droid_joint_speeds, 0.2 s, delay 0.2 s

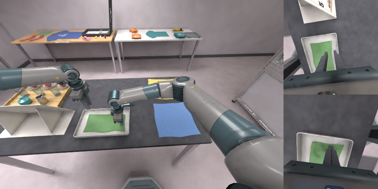R joints 75 1 -101 90 -105 79 2, 507 117 18, 0 0 -100, -100 -1 0, 1. L joints 96 52 -111 104 -90 73 -39, 591 330 126, 0 0 -100, 100 1 0, 26. Torso joints 802. Base. Camera 137 -1 679, 70 -4 -71, -5 -100 0

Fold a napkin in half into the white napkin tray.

[0.14, 0.03, 0.10, 0.14, 0.12, 0.12, 0.06, 0.96, 0.00, 0.00, 0.00, 0.00, 0.00, 0.00, 0.00, 0.61, 0.000, 0.000, 0.000, 0.00]
